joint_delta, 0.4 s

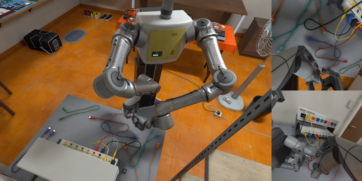R joints 87 40 -119 136 -131 104 14, 404 -258 106, 30 -2 -95, 39 -91 14, 10, tips 17 32 122, 18 69 124, 7 47 80, -11 44 71. L joints 82 11 -93 85 126 -43 96, 416 -253 107, -79 -59 -16, -24 5 97, 0, tips 18 -41 122, 19 -61 123, 7 -49 68, -11 -47 61. Torso joints 773. Base. Camera 879 -369 923, -63 17 -76, 21 98 4

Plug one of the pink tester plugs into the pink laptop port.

R504480427556358521567501t500500500i500499500m500500501r500500499 L430495562440549430422500t501488495i502509496m500501500r500500500 T498 B500500500
